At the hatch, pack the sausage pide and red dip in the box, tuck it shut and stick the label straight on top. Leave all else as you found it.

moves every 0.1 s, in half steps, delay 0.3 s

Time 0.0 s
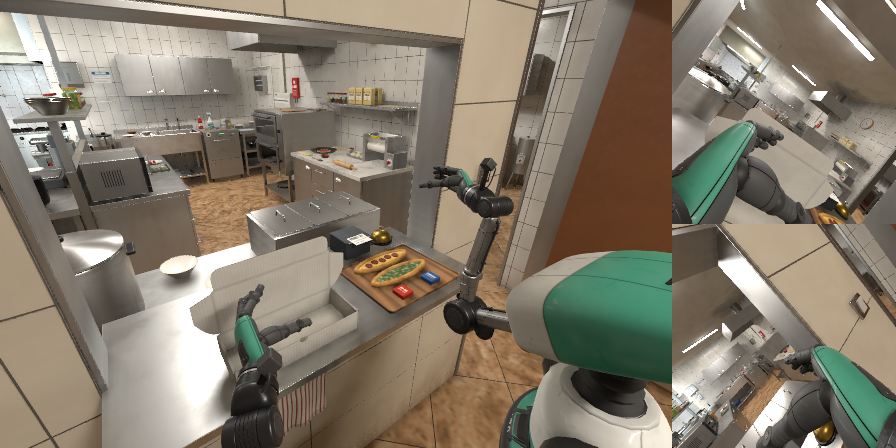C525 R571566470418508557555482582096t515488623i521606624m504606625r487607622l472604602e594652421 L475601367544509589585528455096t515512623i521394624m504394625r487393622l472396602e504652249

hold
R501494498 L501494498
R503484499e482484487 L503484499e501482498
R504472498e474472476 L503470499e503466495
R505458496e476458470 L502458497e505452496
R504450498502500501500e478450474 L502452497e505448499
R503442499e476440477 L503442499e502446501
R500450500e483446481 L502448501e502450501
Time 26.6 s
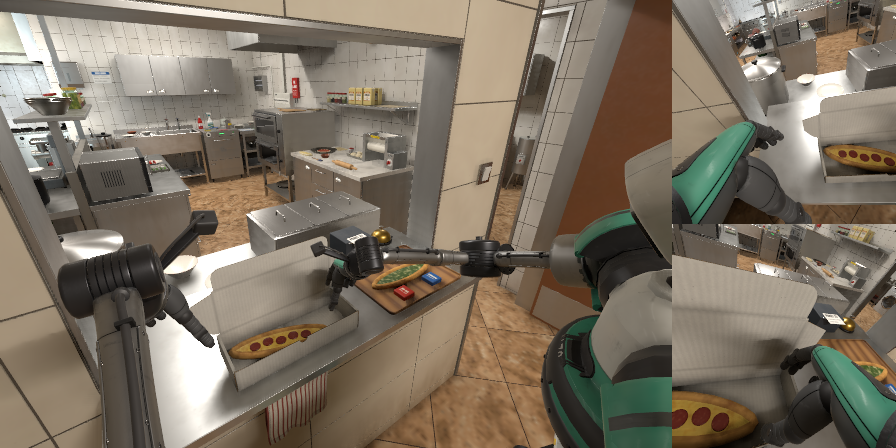C525 R503625413468595504502497600078t515501624i524593626m506594626r490540565l479539559e597603417 L446585339521593531583500444096t515512623i521394624m504394625r487393622l472396602e501572243

R588516575498530504500e579504526 L536504491500492500500
R586516572499528506500e578500521 L534506490499492498500
R583512569501524504500 L530502493500492500500
R582514567501522504500 L528504493502492499500
R582514567501522504500 L523502494502494499500
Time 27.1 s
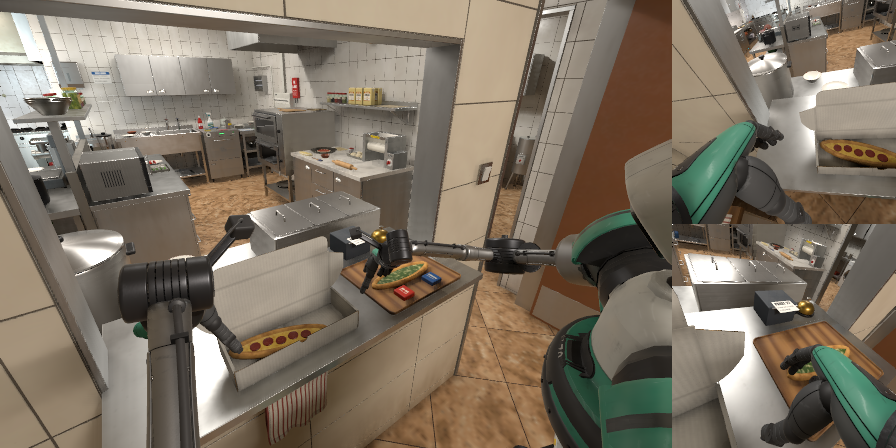C525 R526628432464593512529499596078t515501624i524593626m506594626r490540566l479539560e618605425 L456587336518593533587500451096t515512623i521394624m504394625r487393622l472396602e504572236

R582514567501522504500 L522502495499496498500
R575512562501522502500 L519502495499496498500
R566510554501520502500e556474508 L516502497500496500500
R549506540500514503500 L510500497500496500500
R534504529500510503500 L509500498
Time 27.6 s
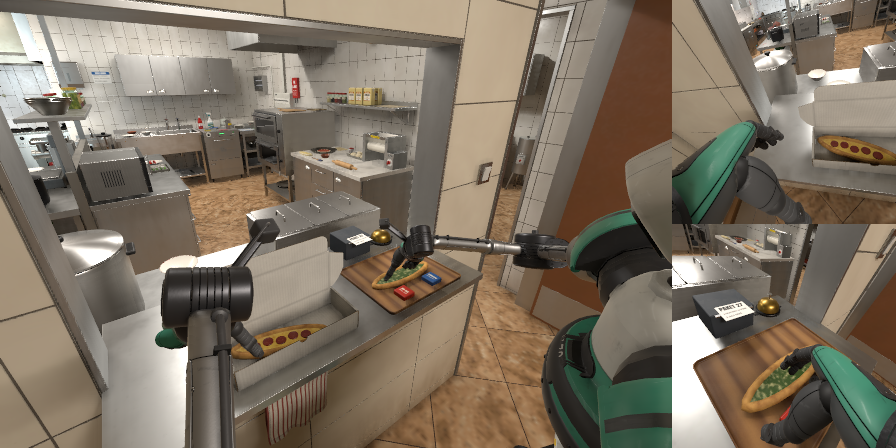C525 R548632450463591520548500588078t515501624i524593626m506594626r490540566l479539560e638602427 L462588334517593534590500457096t515512623i521394624m504394625r487393622l472396602e506572232

R517502514
R507502505 L502500499
hold
hold
B500501499
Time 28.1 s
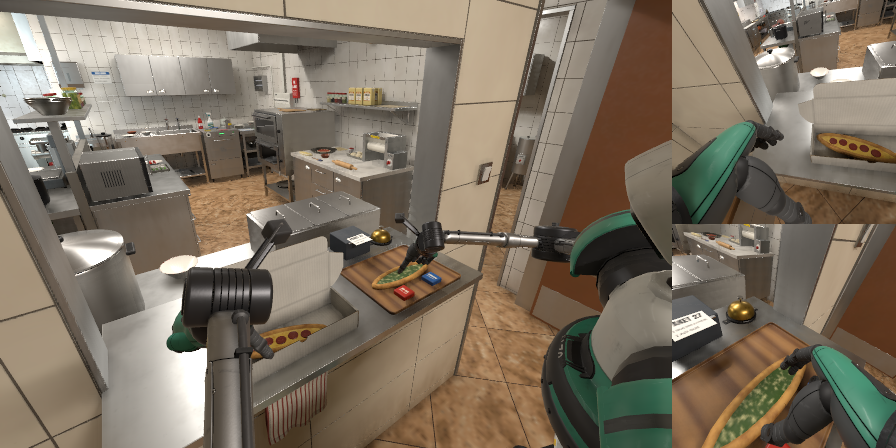C525 R557633458464590524556501583078t515501624i524593626m506594626r490540566l479539560e645598428 L464588334516593534591500459096t515512623i521394624m504394625r487393622l472396602e507572231

B502507494
B506518484
B512530473
B516542463
B520551455
B522557450
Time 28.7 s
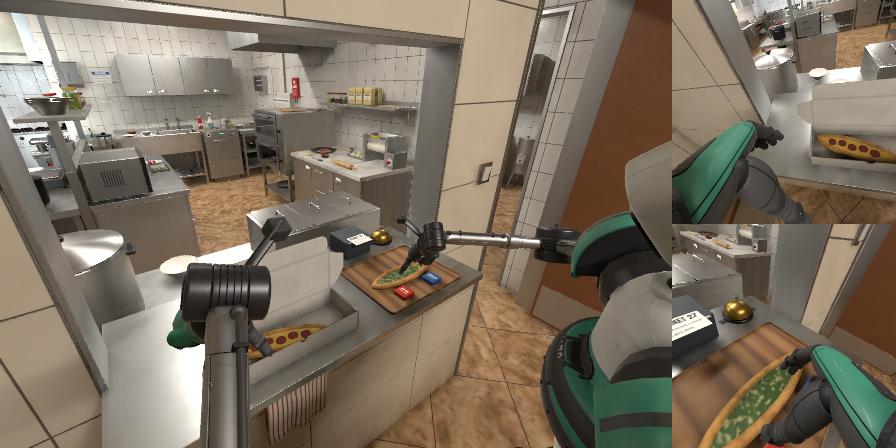C525 R559634458464590525559501581078t515501624i524593626m506594626r490540566l479539560e644598422 L463587336516593533590500456096t515512623i521394624m504394625r487393622l472396602e498572231

B524559447
B524559447
B522556450
B519549456
B515540464
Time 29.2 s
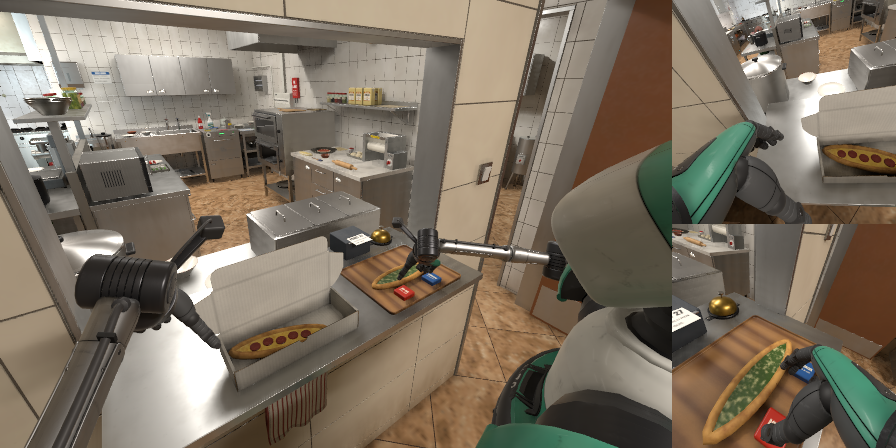C525 R557633446469590531572500570078t515501624i524593626m506594626r490540566l479539560e636598397 L441588343523593531581500441096t515512623i521394624m504394625r487393622l472396602e458572235

B511529475
R510502504500500500500 B505516486
hold
hold
R509500501
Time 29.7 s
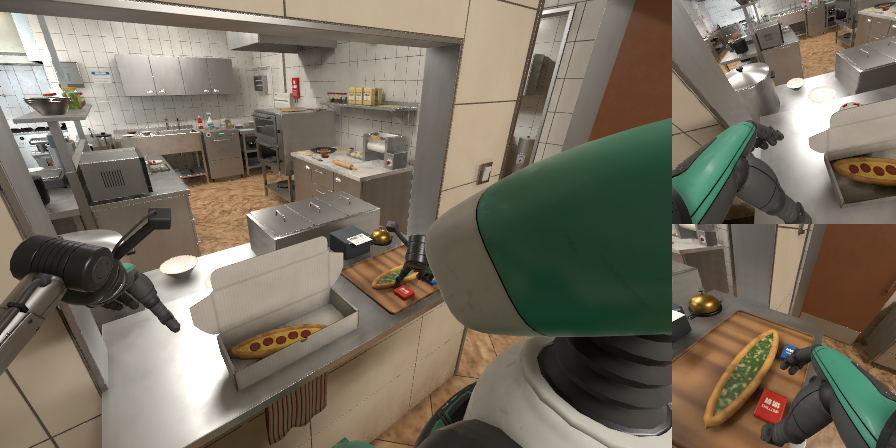C525 R554633439474590535580500560078t515501624i524593626m506594626r490540566l479539560e629598382 L426589352527592527573499431096t515512623i521394624m504394625r487393622l472396602e434572241

hold
hold
hold
hold
hold
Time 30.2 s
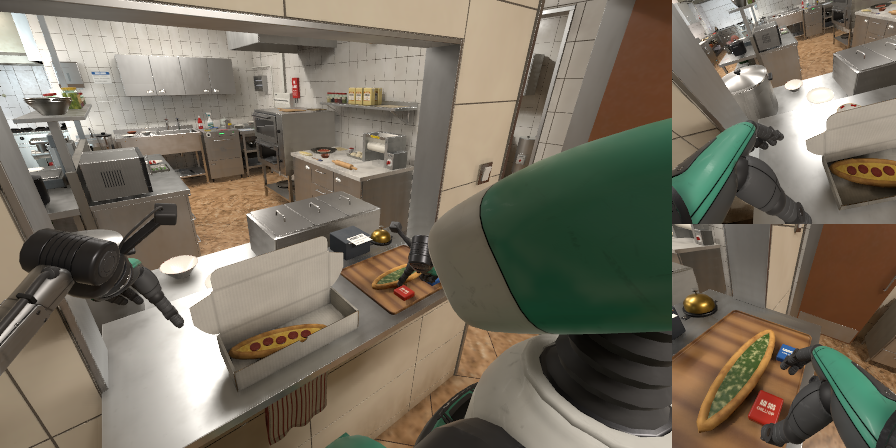C525 R556633440474590535580500560078t515501624i524593626m506594626r490540566l479539560e629598382 L428588353526593527572500431096t515512623i521394624m504394625r487393622l472396602e434572241

R503502502i500502500
R498516503500502500500t500505500i500497500m500495500
R494532506i500495500
R491540506500504500500t500505500i500492500m500495500
R491540506t500504500i500497500m500495500
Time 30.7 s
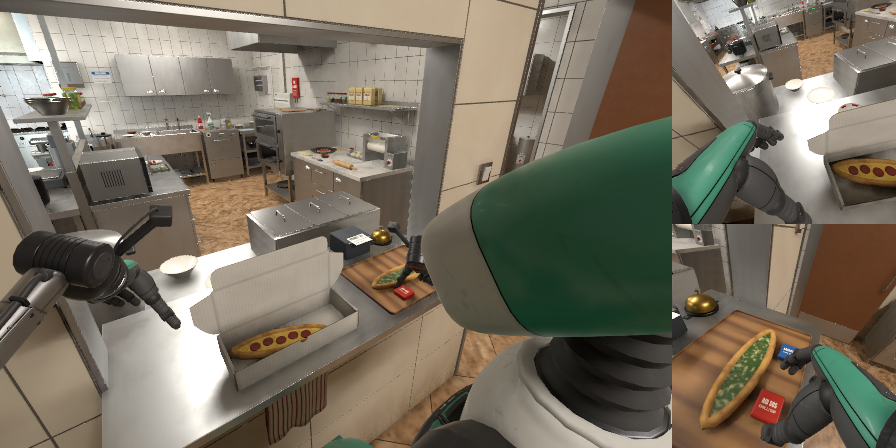C525 R556634440474590535580500560078t515501624i524594626m506594626r490540566l479539560e628599382 L428588352526593527572500431096t515512623i521394624m504394625r487393622l472396602e434572241

R495536504500502500500i500497500
R501532503t500503500i500501500m500499500
R501526503t500508500i500497500m500497500r500500498l500500498
R498524503t499500500i500502500m500499500r500500501l500499500
R497514501t500505500i500498500m500496500r500500499l500500499
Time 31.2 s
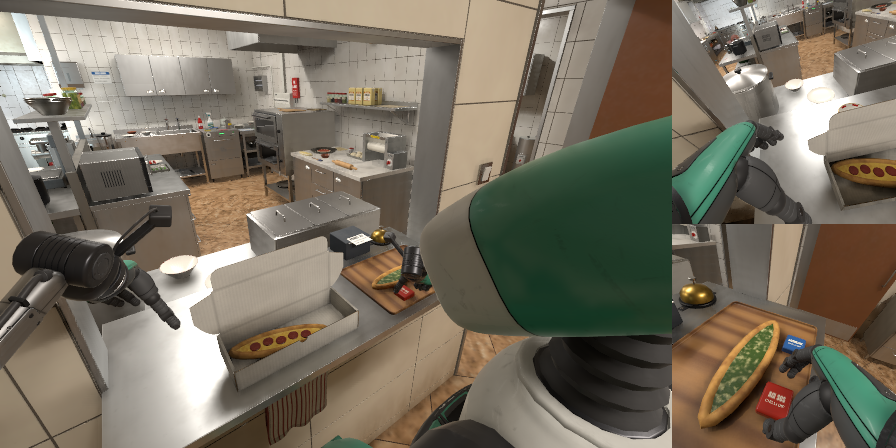C525 R554644441475590535582500558063t515508624i524587626m506586626r490540566l479539560e626603381 L427588352526593527572500431096t515512623i521394624m504394625r487393622l472396602e434572241

R498506499t500497500m500501500r500500501l500500501
Ri500499499
R500504500
Rt500503500i500499500m500497500
Rt500505500i500494500m500495500
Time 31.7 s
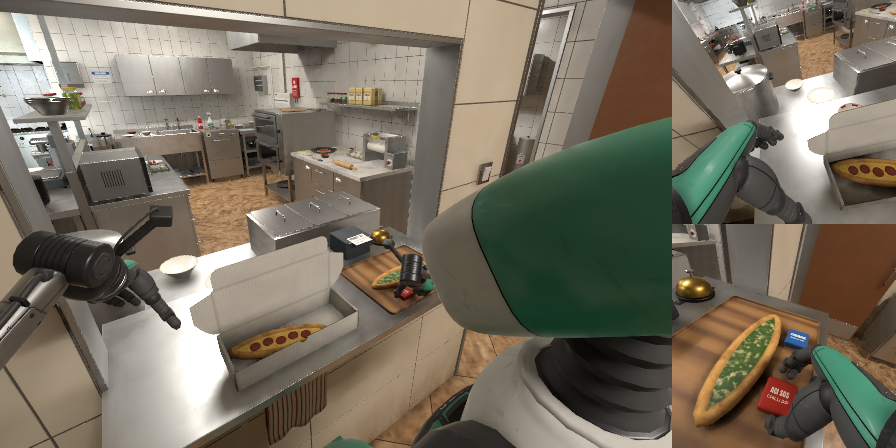C525 R554647442475590536582500557059t515511624i524585626m507585625r490540565l478539559e625604381 L427588352526593527572500431096t515512623i521394624m504394625r487393622l472396602e434572241

hold
Rt500504500i500495500m499495500
Rt500504500i500495500m499495500
hold
Rt500503500m500495500
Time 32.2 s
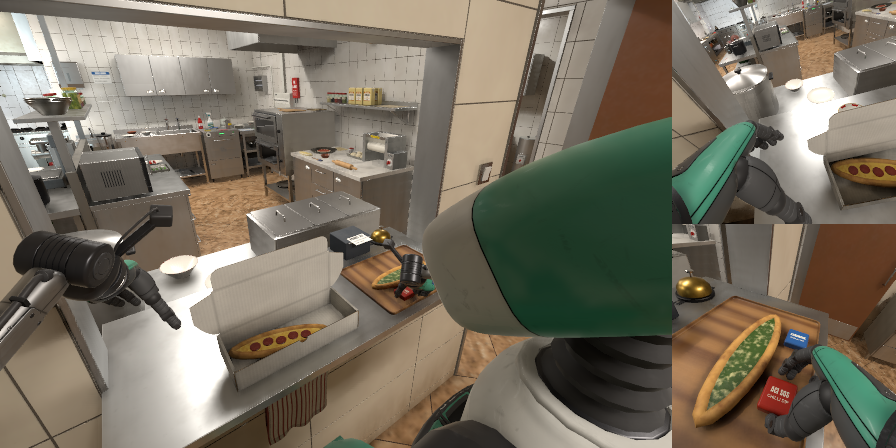C525 R554647442475590536582500557053t515514625i524580625m507582625r490540566l478539559e625604381 L427588352526593527572500431096t515512623i521394624m504394625r487393622l472396602e434572241

Rt500500499i500499500m499500500
Rt500505499i500497500m500498500r500500499l501500499
Rt501511498i499494499m499496499r500500497l501500497
Rt501514498i499493499m499494499
Ri499492499r500500497
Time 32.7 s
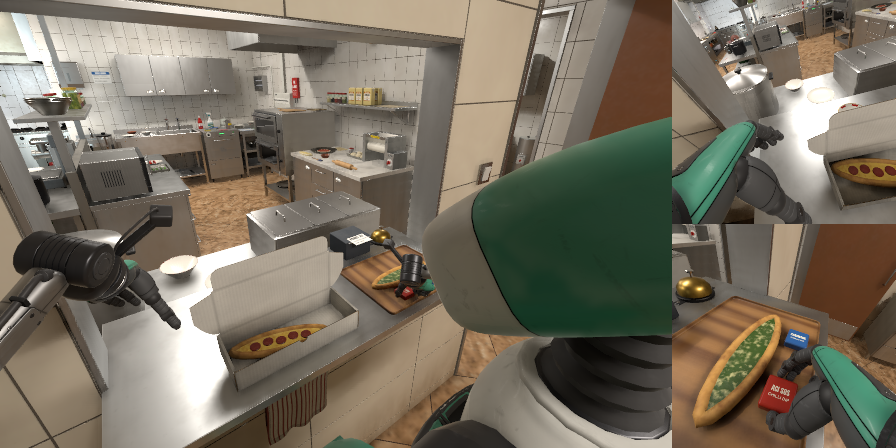C525 R554647442475590536582500557047t515516624i524577625m507579625r490540566l478539559e625604381 L427588352526593527572500431096t515512623i521394624m504394625r487393622l472396602e434572241

Rt501513498i499490498m500494499r500500497l500500498
Rl501500498
Rt502513498r500500497l501501498
R498498499i499491499r500500497l500501498
R500480500
R500460500m499495500r500501497l500500498
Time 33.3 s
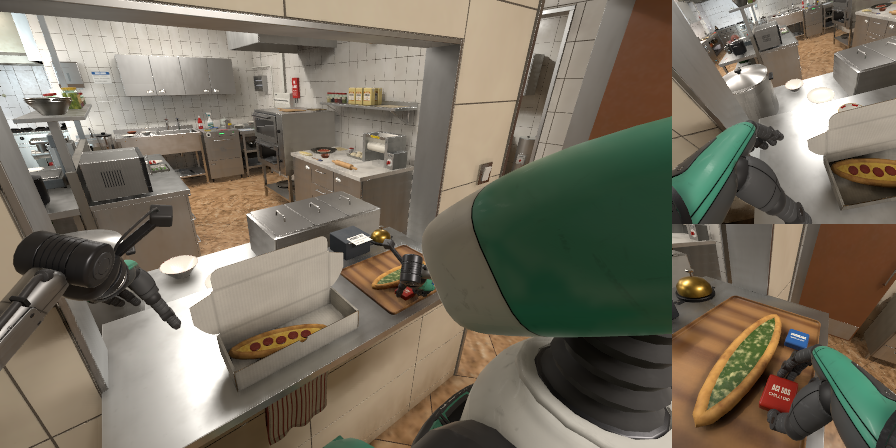C525 R554647442475590535582500557043t514518624i524576625m507577624r490540560l479539555e625604381 L427588352526593527572500431096t515512623i521394624m504394625r487393622l472396602e434572241

R495442497
R480438490t501512499i499492499m500496500l500501498e483486516
R450444479500498500500t501511499r499501499
R421454469500496500500t501510499i500494499m500497499
R406460462500496500500t501508499m500498499r499502499l500501499
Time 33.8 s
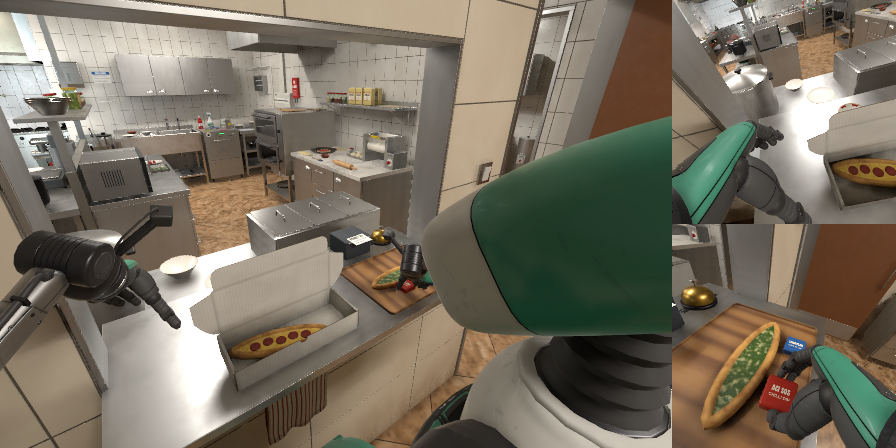C525 R553637441475590535582500558044t515518624i524576625m506577625r491541557l479540552e624602383 L427588352526593527572500431096t515512623i521394624m504394625r487393622l472396602e434572241

R404464461500496500500t501506499i500496499m500499499l500501500e417496525
R404466458500492500500m500499500r500501501l500500501e425450539
R402468457500490500500e425422543
R403478455500490500500t501509499i499494500m500497500e420434531
R403490455500492500500t501512498i499492499m500496499e416460515
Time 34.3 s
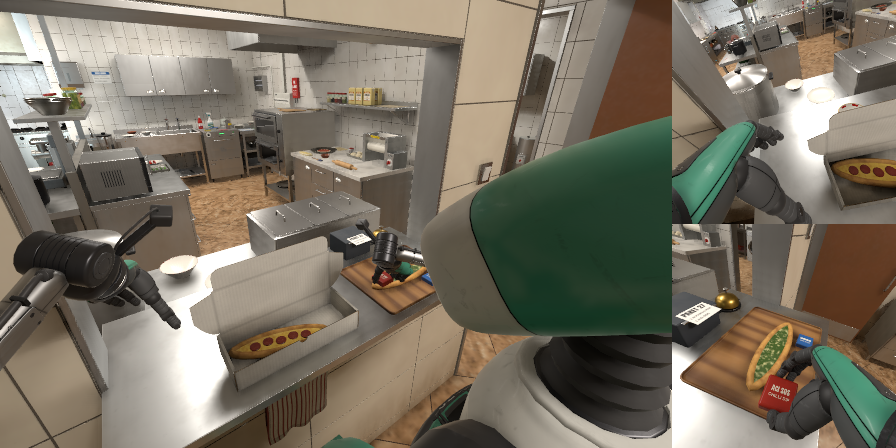C525 R529627431473590534579500561045t515517624i524576625m506578625r490543556l478542551e605600390 L427588352526593527572500431096t515512623i521394624m504394625r487393622l472396602e434572241

R403506455499492502500r500500499l501500499e414486499
R405516456499492502500m500496499e416504489
R413522459499492502500t501510499l500500499e422510483
R423522465500492500500i499493499m500497500e430510481
R439516473500494500500t501509499e445506483
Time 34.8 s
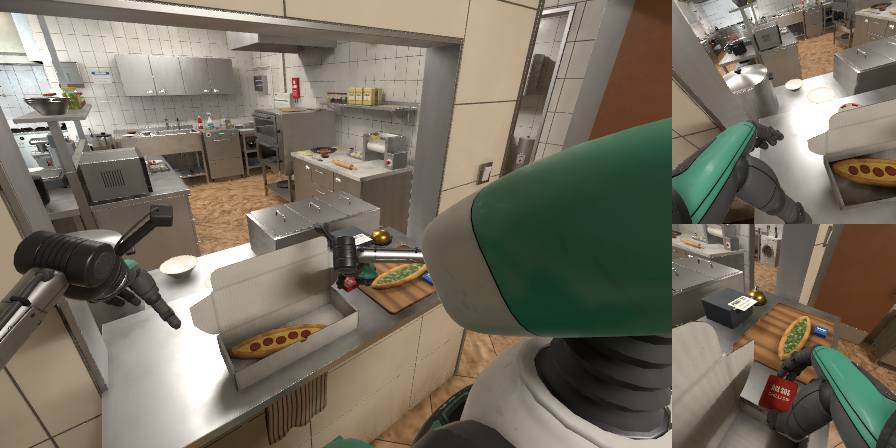C525 R504626420471590532574500567044t515518624i524576625m507577625r490543557l478541551e583592393 L427588352526593527572500431096t515512623i521394624m504394625r487393622l472396602e434572241

R456512480500496500500t501509499i499494500m500498500e462504486
R475506487t501508499i499495499
R490502494t501507499
R498500499499498502500t501506499i500496499m500499499r500500501l501500501
Ri500495500r500500502l501500502
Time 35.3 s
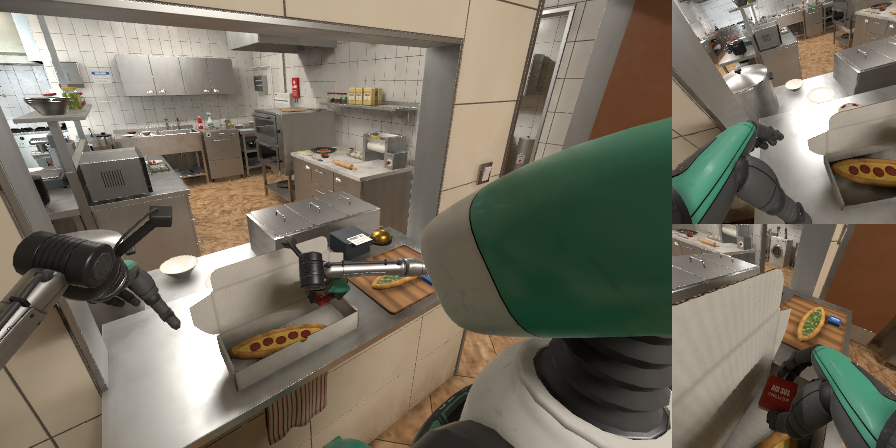C525 R489630413470590531571500570044t515517624i524576626m507577625r490543556l478541551e570593389 L427588352526593527572500431096t515512623i521394624m504394625r487393622l472396602e434572241

Rt501508499
Rt501511498i499493499m500496499
R501508503500506500500t501512499i499492499r500500499l500500499
R499520506500516500500t501511499r500500498
R495534509500520500500
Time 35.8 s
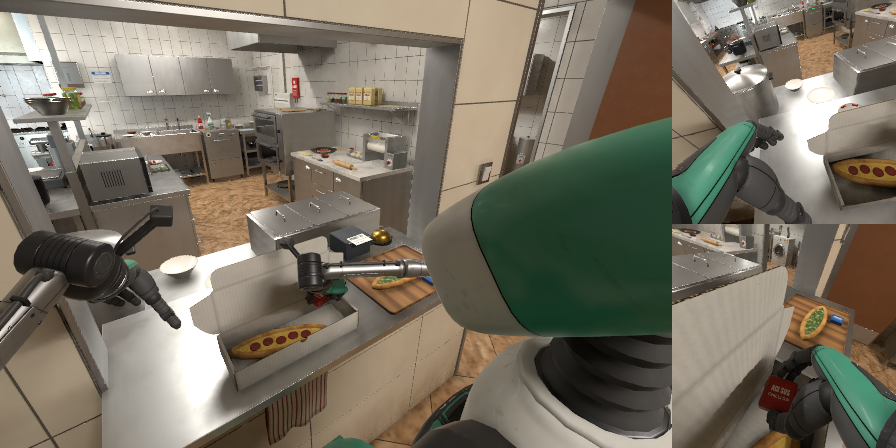C525 R489630413469590530571501571044t515518624i524576626m507577625r490543558l478541553e570593389 L427588352526593527572500431096t515512623i521394624m504394625r487393622l472396602e434572241

R493542512502520501500t501509499i499494499m500497500l500500499
R493546512502516501500t501508499i500495499m500498500
R497544510t501506499m500499500
R500538507i500496499r500500501l501500501
R501530505r500500502l501500502
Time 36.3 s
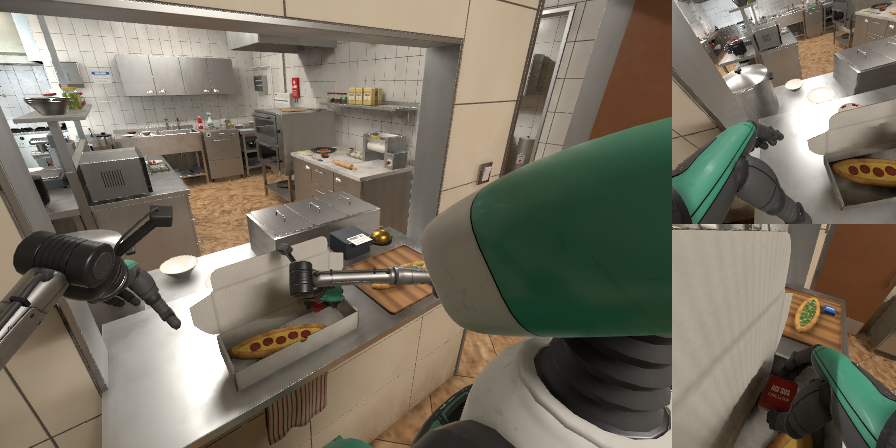C525 R488639416474590535581501559044t515518625i524576626m507577625r490543556l478541551e564597385 L427588352526593527572500431096t515512623i521394624m504394625r487393622l472396602e434572241

R501526503t501507499i499495499
R499522502t501510499i499493500m499497500e497502498
R499514502500500500500t501511498i499493499m499496499r500500499l500500499
Rr500500498
Rt501509499i499494499m500497500
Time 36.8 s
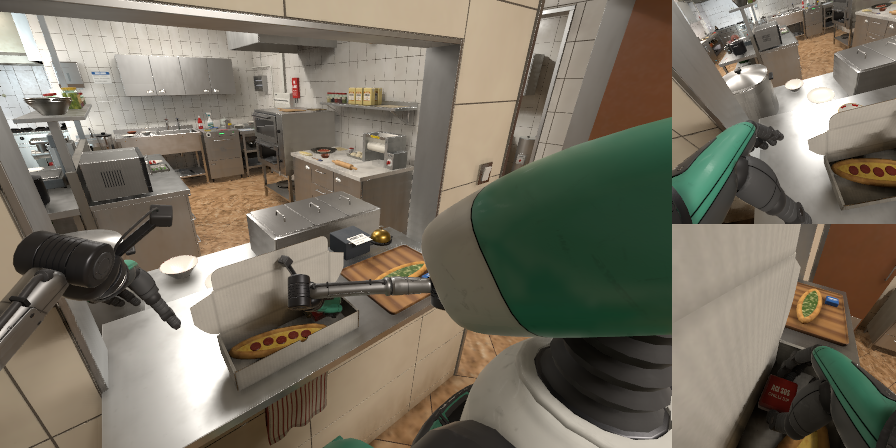C525 R488647417474590535581500559044t515517624i524576625m507577625r490542558l478541553e563600383 L427588352526593527572500431096t515512623i521394624m504394625r487393622l472396602e434572241

Rm500498500l500500499
Rt501508499r500501499
R500502500t500504500i500497500m500499500
Rt500500499i501500500m500500499r500500501l500500501
Rt500499500i500501500m500501500r500499501
Rt500499500i500502500m500502500
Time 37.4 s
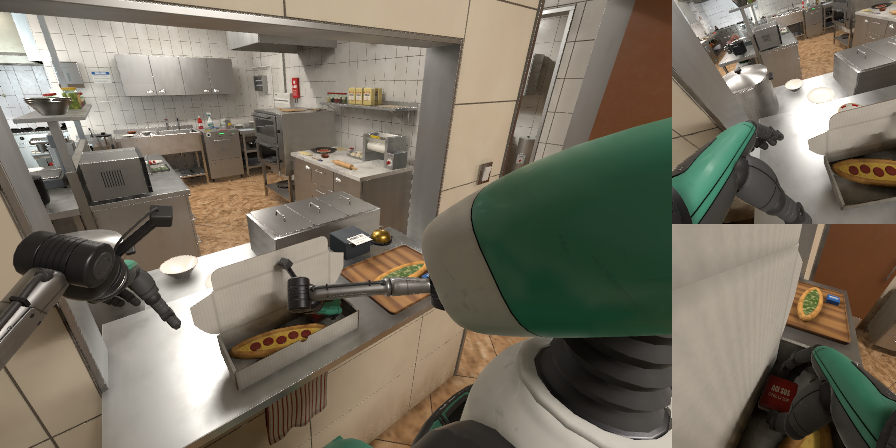C525 R488648417475590535581500558044t515517624i523576625m506577625r490543556l478541551e563600383 L427588352526593527572500431096t515512623i521394624m504394625r487393622l472396602e434572241

Rt500498500i500503500m500503500
Ri500502500
Rm500503501
Rm499504501
hold
Rm499504501
hold
Rm500504501
hold
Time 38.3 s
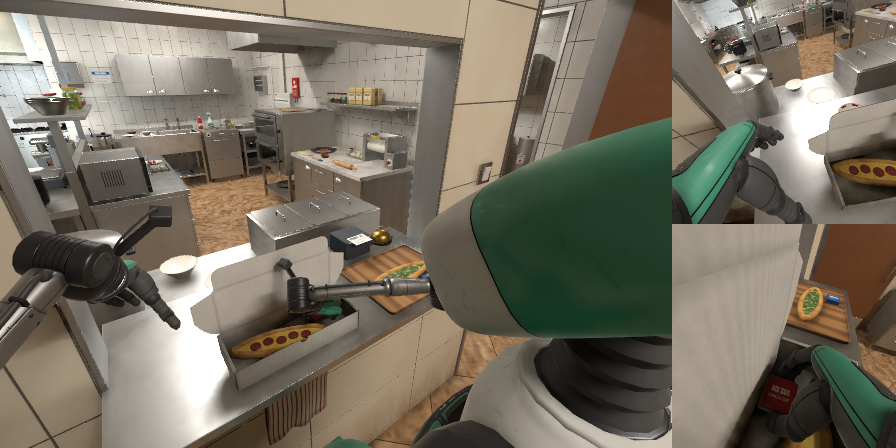C525 R487648417475590535581500558050t515514624i524579625m506579625r490542557l478541552e563600383 L427588352526593527572500431096t515512623i521394624m504394625r487393622l472396602e434572241

Rm500505501
Li501500500r500513502l500503502
Li502500500m501500500r500540494l502524507
Li502500500m502500500r502561468l506556494
Lm502500500r503552450l507561465
Lr502525454l504539454
Rm500502500 Li501500500r501505474l502510464
Ll500500488
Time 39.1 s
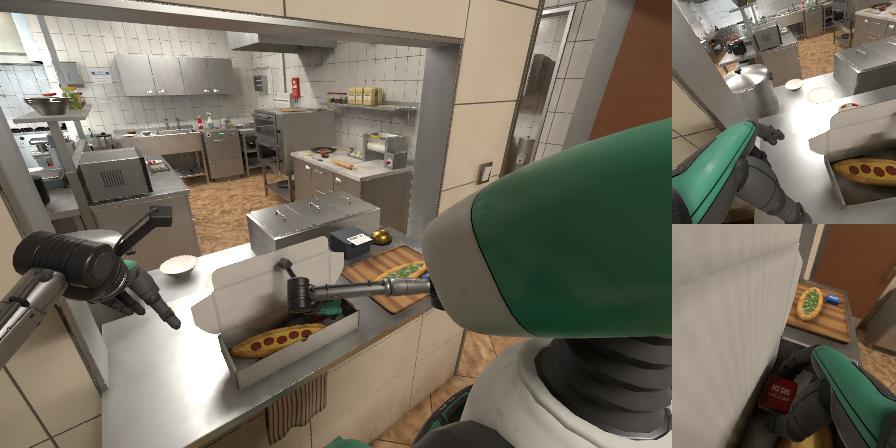C525 R488648417475590535581500558051t515514624i524579625m506582625r490542557l478541552e563600383 L427588352526593527572500431096t515512623i523394624m506394625r489455593l477451597e434572241

R502500501 Lt500499500i500503501m500501500r500500496l501499495
R503486499m499501501 L500502504t500494501i500510501m500507500
R504464498 L499504509t500489501i500515501m500512500r500500499
R503444495 L498508515t500485501i500512500m500512500
R505436491m500499500 L496510519t500487500i500510500m500512500
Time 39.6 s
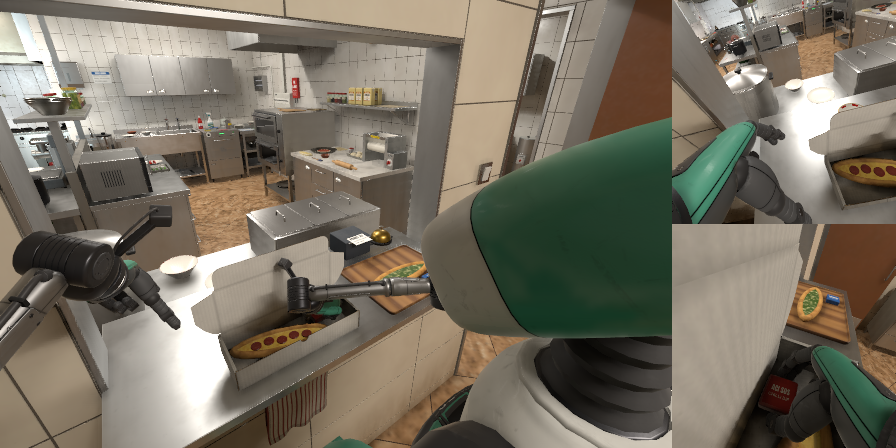C525 R488647417475590535581500558052t515514624i524579625m506582625r490542557l478541552e563599384 L427588352526593527572500431096t515510623i524399625m506396625r490460566l479461561e434572241

R512426484500498500500i500501500m501498499r500500502l500500501e511446525 L494514525t500488500i500511500m500512500
R522416476500494500500r500497504l501498503e521406538 L492516528t500487500i500512500m500512500
R538408479498480499500r500498506l501499503e550400544 L492518533t500494500i500505500m500511500
R554406488497462498500m500499500e583426541 L493520535t500496500i500504500m500505500
R559412507495448497500r500501503l500500502e608444535 L493522538t500497500m500504500
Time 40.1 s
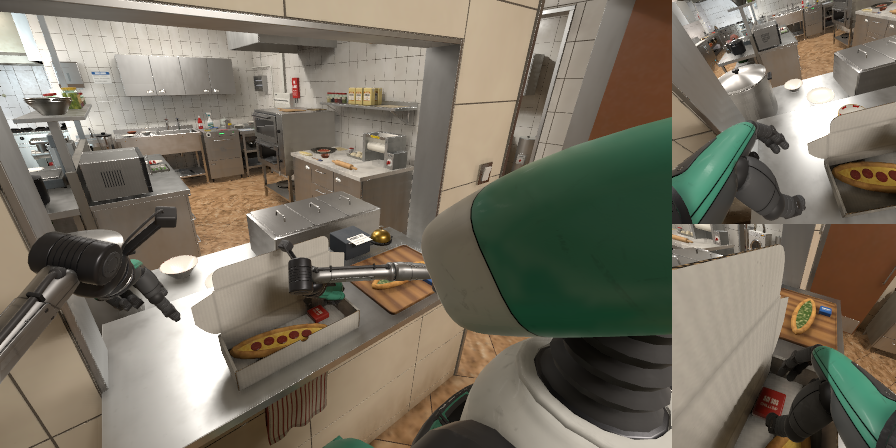C525 R491627413473590535579500561051t515514624i524580625m506581625r490540560l478540554e566588389 L425592359526593527572499431054t515488624i524420626m506417625r490460566l479461560e433574246

R553420528497440498500r500500502 L494520541
R545436546498436496500r500500502l500500502 L492520540500500500500t500496500i500503500m500503500l500500499
R537446559498436496500r500500502 L490518536t500501500i500501500m500501500
R531452568497438498500l500500502 L489518533t500499500
R529456571498438499500 L491518530500500500500
